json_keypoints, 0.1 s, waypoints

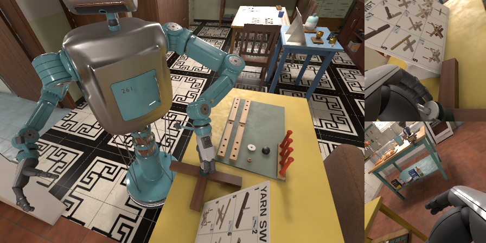R 243 -455 108, 83 44 -35, 35 -89 -30, 96, tips 15 -12 123, 21 106 124, 4 106 125. L 490 68 78, 0 -1 -100, -96 29 0, 31, tips 15 -23 125, 21 -68 126, 4 -70 126. Base. Camera 759 -207 678, -60 41 -69, 59 81 -4
{"right": {"points": [143.9, -508.3, 149.7, 223.1, -403.8, 125.4, 263.2, -506.8, 90.4], "thumb": [15.0, -12.0, 123.1], "index": [21.2, 105.6, 124.3], "middle": [4.0, 106.3, 125.3]}, "left": {"points": [490.0, 68.3, 197.7, 466.0, 74.8, 77.6, 514.8, 60.2, 77.8], "thumb": [15.0, -23.2, 124.8], "index": [21.4, -68.5, 125.9], "middle": [4.2, -69.6, 125.7]}, "base": [0.0, 0.0, 0.000]}

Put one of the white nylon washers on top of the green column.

{"left": {"points": [490.5, 68.3, 193.9, 467.1, 75.0, 73.9, 513.9, 61.0, 74.0], "thumb": [15.1, -24.4, 124.6], "index": [21.3, -67.3, 125.6], "middle": [4.2, -68.8, 125.0]}, "base": [0.1, -0.3, -0.001]}
